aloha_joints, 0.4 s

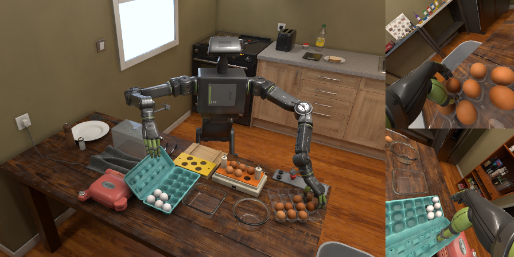R joints 79 69 -62 98 -98 71 -169, 523 -350 1056, 0 1 -100, 96 30 0, 96, tips 15 -12 123, 21 106 124, 4 106 125, -13 107 122, -28 104 102. L joints 81 44 -112 63 48 -44 94, 649 417 818, 16 -5 -99, -73 -68 -8, 50, tips 15 -15 124, 23 -79 126, 6 -80 126, -10 -40 66, -21 -39 59. Torso joints 422. Base. Camera 1745 -165 1910, -86 0 -52, -1 100 1
[1.417, 0.773, -1.954, 1.095, 0.844, -0.766, 1.643, 0.52, 0.015, -0.015, 0.124, 0.023, -0.079, 0.126, 0.006, -0.080, 0.126, -0.010, -0.040, 0.066, -0.021, -0.039, 0.059, 1.371, 1.209, -1.083, 1.715, -1.710, 1.235, -2.954, 1.00, 0.015, -0.012, 0.123, 0.021, 0.106, 0.124, 0.004, 0.106, 0.125, -0.013, 0.107, 0.122, -0.028, 0.104, 0.102, 0.422, 0.000, 0.000, 0.000]

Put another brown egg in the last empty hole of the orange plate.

[1.416, 0.772, -1.954, 1.092, 0.845, -0.765, 1.642, 0.40, 0.015, -0.021, 0.124, 0.023, -0.074, 0.125, 0.006, -0.074, 0.126, -0.010, -0.040, 0.066, -0.021, -0.039, 0.059, 1.371, 1.209, -1.083, 1.715, -1.710, 1.235, -2.954, 1.00, 0.015, -0.012, 0.123, 0.021, 0.106, 0.124, 0.004, 0.106, 0.125, -0.013, 0.107, 0.122, -0.028, 0.104, 0.102, 0.422, 0.000, 0.000, 0.000]
